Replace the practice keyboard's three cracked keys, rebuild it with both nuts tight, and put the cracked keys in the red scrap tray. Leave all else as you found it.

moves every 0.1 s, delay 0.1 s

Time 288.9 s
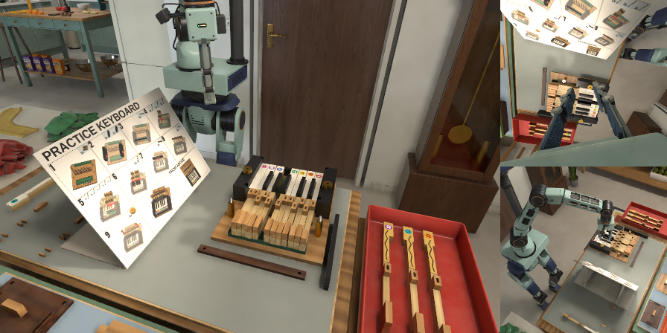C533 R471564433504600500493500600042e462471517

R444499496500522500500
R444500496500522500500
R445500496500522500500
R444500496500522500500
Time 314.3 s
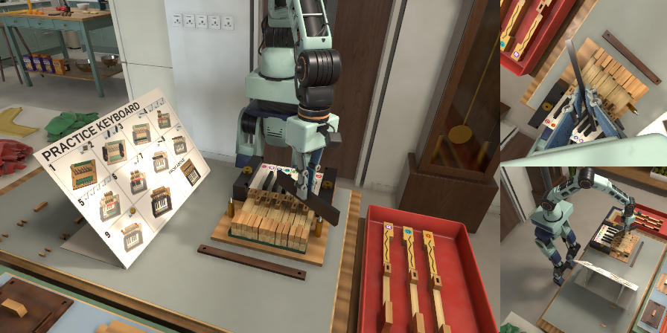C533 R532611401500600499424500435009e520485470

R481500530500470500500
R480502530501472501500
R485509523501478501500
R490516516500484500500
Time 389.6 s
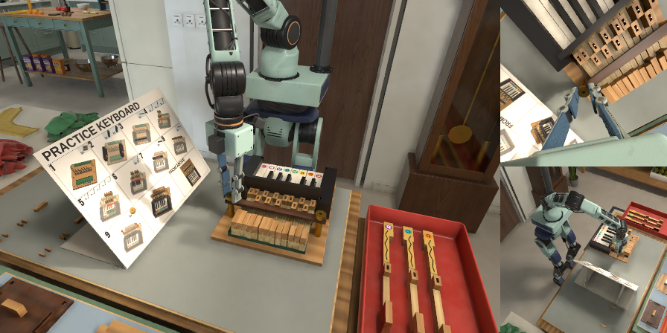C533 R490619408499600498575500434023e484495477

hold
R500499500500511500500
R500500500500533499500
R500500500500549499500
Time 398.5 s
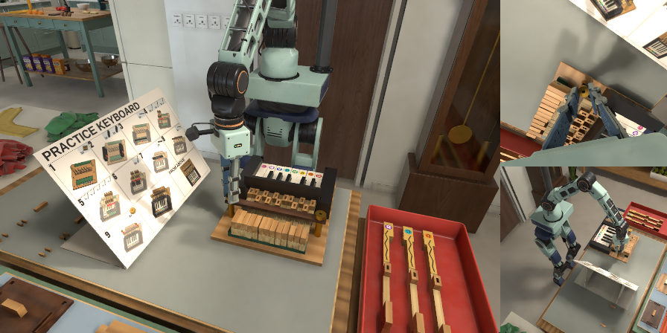C533 R489619407499600498465501594023e519489467

hold
hold
R500499501500501500515
R500499501500501500513
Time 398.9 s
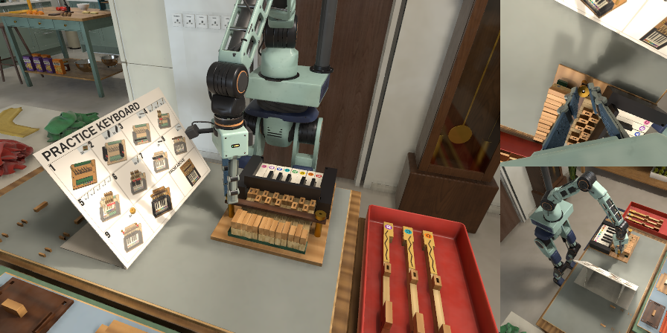C533 R489619407499600498467501594023e519489467

hold
hold
hold
hold
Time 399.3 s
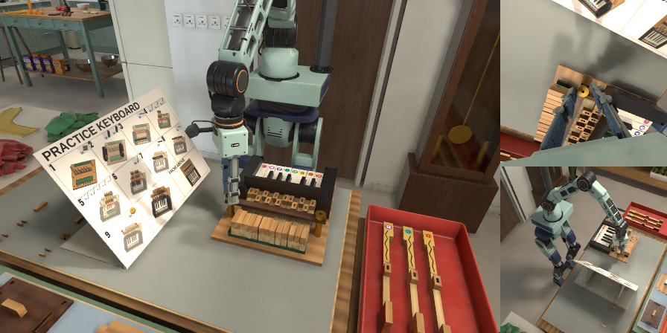C533 R489619408499600498468501595036e519489467

R501486500500498500500
R502470501500496500500
R505457503500489500500
R510452506501481500540
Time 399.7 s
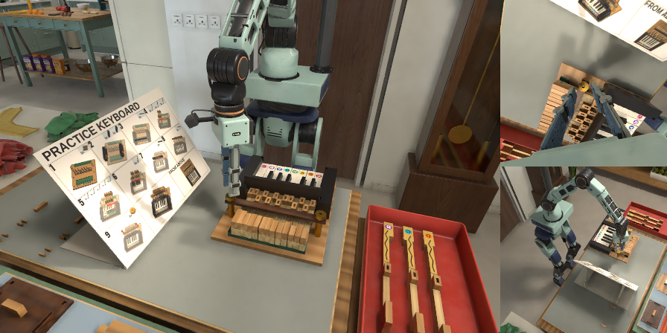C533 R491608408499600498460502592036e520483472

R520452512501476500540
R530457517501473500540
R537467522502472500531
R543477525502471500500
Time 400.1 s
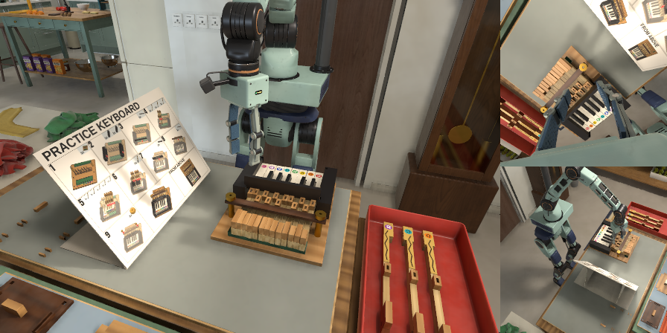C533 R502589415500600498428501570076e524471487

R547486526502472500500
R547491527501475500500
R541496524501481500500
R533498519501486500500
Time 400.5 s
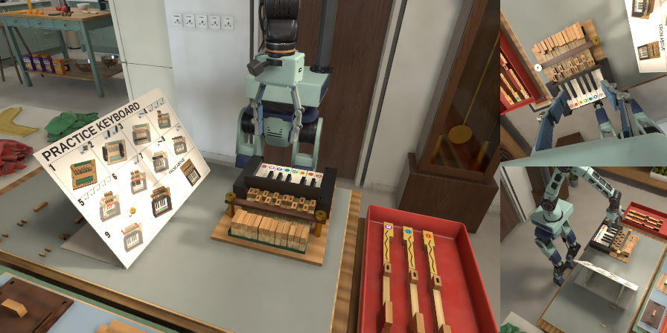C533 R522585426499600499408500539080e529464499

R519500510501492500500
hold
hold
hold
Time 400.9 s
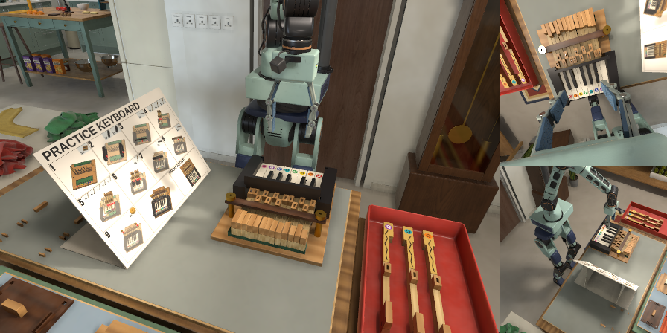C533 R526585429499600500405499532080e530464501

hold
hold
hold
hold
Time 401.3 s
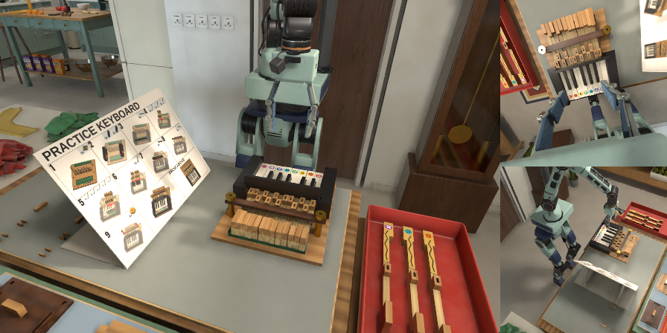C533 R526585429499600500405500533080e530464500

hold
hold
hold
hold
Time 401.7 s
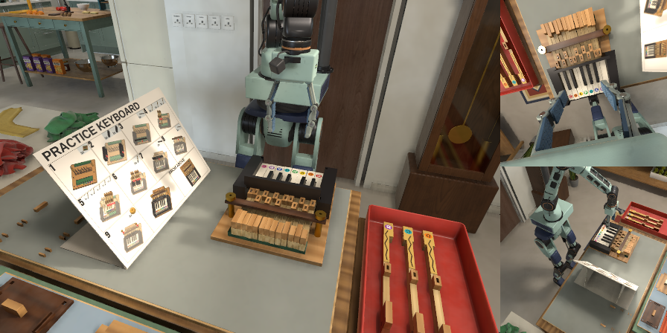C533 R526585429499600500405500533080e530464500

done
